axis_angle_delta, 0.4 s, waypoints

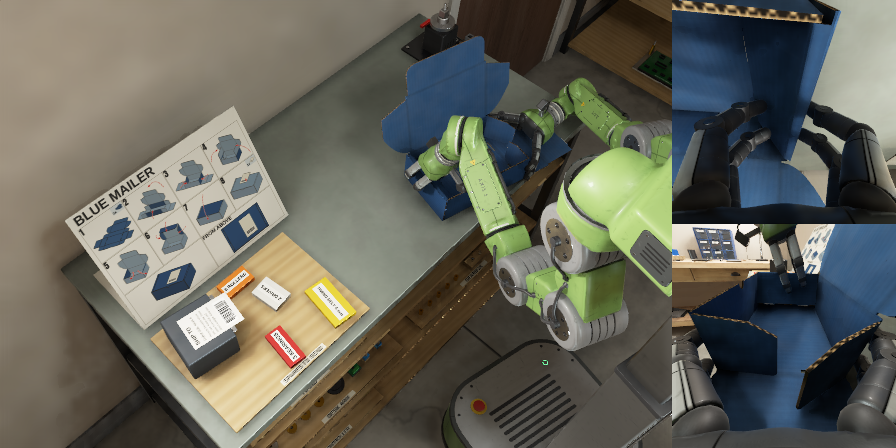R 517 -100 36, -3 98 -18, 100 4 5, 126, tips 19 -89 136, 18 90 136, -18 88 137, -18 -92 135. L 536 121 60, 37 -1 -93, -3 100 -2, 37, tips 18 27 145, 18 -26 145, -18 -23 145, -18 24 145. Base. Camera -193 823 1338, 47 -29 -83, -53 -85 0

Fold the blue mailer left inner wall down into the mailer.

right position: 0.0 0.0 0.0; rotation: -0.53 -0.39 0.76 0.2; thumb: 0.0 0.2 0.1; index: 0.0 -0.4 0.3; middle: 0.0 0.0 0.0; ring: 0.0 -0.1 0.0
left position: 0.2 0.5 -0.8; rotation: 0.12 -0.99 0.02 5.5; gripper: 2.6; thumb: 0.0 -0.5 0.0; index: 0.0 0.7 0.0; middle: 0.0 0.4 0.0; ring: 0.0 -0.4 0.0
base: 0.0 0.0 0.0
